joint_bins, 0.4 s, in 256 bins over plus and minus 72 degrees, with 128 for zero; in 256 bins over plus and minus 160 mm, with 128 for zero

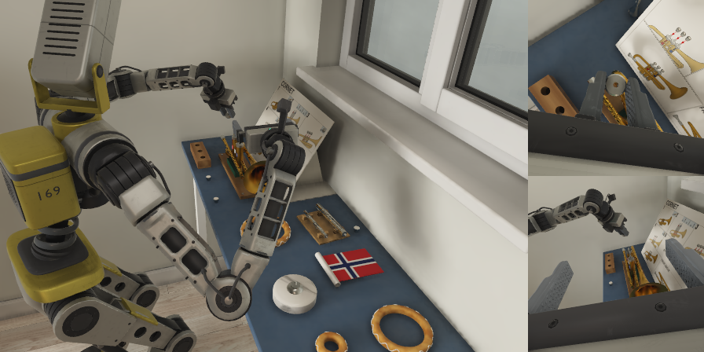R joints 19 47 18 123 -66 67 -29, 398 -206 348, 42 91 -7, 91 -42 2, 110. L joints 84 36 -76 89 -129 90 71, 602 217 181, 53 22 -82, 38 -93 0, 24. Torso joints 331. Base. Camera -200 -924 763, 56 65 -52, 77 -64 2

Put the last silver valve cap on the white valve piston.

129 129 127 128 128 128 129 255 132 102 123 123 127 151 164 0 126 128 128 128
